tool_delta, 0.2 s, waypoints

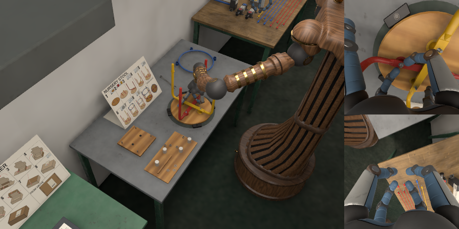R 655 1191 2082, 0 100 0, 13 0 99, 40, tips 0 -30 179, 30 0 179, 0 30 179, -29 0 178. L 180 1540 1480, 0 100 0, 46 0 -89, 22, tips 0 21 163, 139 0 163, 0 -21 163, -138 0 165. Base. Camera 1579, 1 75 66, 100 -1 0

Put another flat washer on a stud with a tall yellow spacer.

R500500500500500500501i500500500m500500500r500500500 L499501494500500500501t500500500i506500496m500500500r495500496 B500500500
